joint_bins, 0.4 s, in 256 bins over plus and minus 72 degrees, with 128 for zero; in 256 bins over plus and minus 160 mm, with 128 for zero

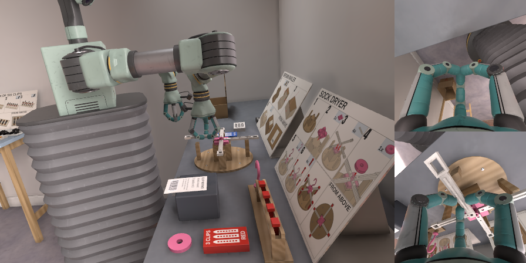R joints 93 30 -107 120 -123 91 -123, 402 -108 97, -1 -2 -100, 99 12 -1, 16, tips 0 -15 131, 17 8 131, -13 7 132. L joints 87 46 -100 136 -131 100 -39, 347 181 108, 0 0 -100, -16 -99 0, 0, tips 0 8 133, 7 -4 133, -7 -3 134. Torso joints 379. Base. Camera 138 -1005 431, 24 92 -31, 95 -29 -12

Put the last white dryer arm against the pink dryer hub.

128 128 128 128 128 128 128 1 128 128 128 128 128 128 128 128 128 128 128 128 128 128 128 128 1 128 128 128 128 128 128 128 128 128 128 128 128 128
